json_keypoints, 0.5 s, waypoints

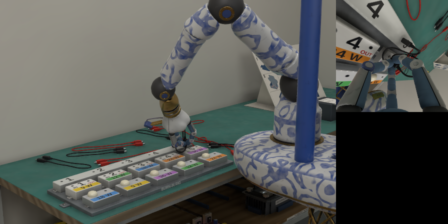R 405 137 69, 17 -52 -83, 17 -82 55, 2, tips 0 -4 143, 12 2 145, -10 5 145. Base. Camera -785 1352 599, 70 -67 -24, -70 -72 -2
{"arm": {"points": [383.9, 199.2, 169.4, 402.8, 145.7, 63.0, 406.5, 127.3, 75.3], "thumb": [0.0, -4.3, 142.8], "index": [12.4, 1.8, 145.1], "middle": [-9.9, 4.5, 145.3]}, "base": [0.0, 0.0, 0.000]}

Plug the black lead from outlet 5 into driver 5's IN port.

{"arm": {"points": [383.3, 199.4, 155.5, 402.1, 147.2, 48.4, 406.2, 126.9, 61.9], "thumb": [0.0, 7.3, 135.6], "index": [-11.0, -6.3, 130.0], "middle": [12.2, -7.1, 129.3]}, "base": [0.1, -0.2, 0.000]}
